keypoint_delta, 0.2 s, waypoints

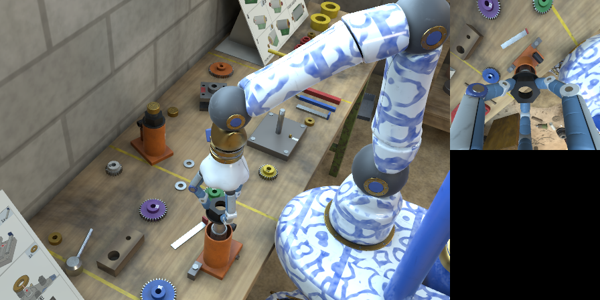R 48 774 652, 0 100 0, 98 0 -22, 36, tips 0 -26 145, 23 13 145, -22 13 145. Base. Camera 962, 5 69 72, 100 -7 0

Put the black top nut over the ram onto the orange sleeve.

R501511499514500496486500506t500536478i457474463m541476466 B500500500
